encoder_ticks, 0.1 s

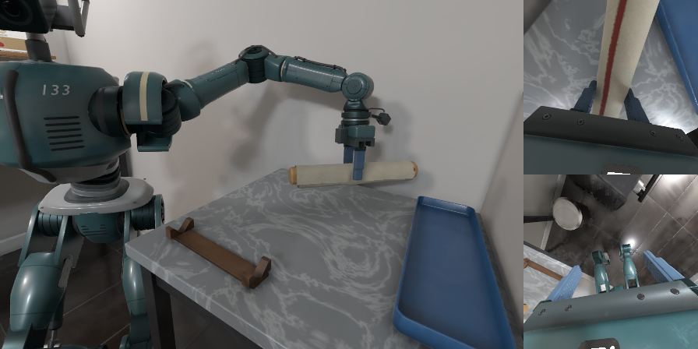R joints 137 18 -104 82 -47 98 -118, 413 -54 288, 0 0 -100, 0 -100 0, 110. L joints 50 130 -72 86 119 -72 39, 141 700 91, 11 4 -99, 99 -13 10, 48. Torso joints 250. Base. Camera 691 342 294, -92 20 -33, 20 98 3
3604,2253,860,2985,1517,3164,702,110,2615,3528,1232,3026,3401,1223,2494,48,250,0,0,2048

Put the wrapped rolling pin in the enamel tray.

3603,2254,860,2985,1517,3164,701,110,2574,3485,1280,2990,3400,1237,2612,37,250,0,0,2048
